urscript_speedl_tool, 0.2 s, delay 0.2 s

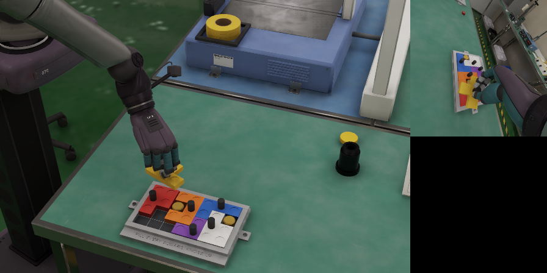R -109 875 966, -2 100 1, 55 3 -83, 7, tips 15 37 125, 22 59 124, 4 59 122, -10 40 66, -21 39 60. Base. Camera 980, -1 63 77, 100 2 0

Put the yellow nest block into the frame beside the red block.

speedl(in_tool([-0.114, 0.063, 0.049, 0.02, 0.02, -0.56]), a=5)
rq_move(255)
set_thumb([0.000, 0.000, 0.000])
set_index([0.000, 0.000, 0.000])
set_middle([0.000, 0.000, 0.000])
set_ring([0.000, 0.000, 0.000])
set_little([0.000, 0.000, 0.000])
set_base([0.000, 0.000, 0.00])
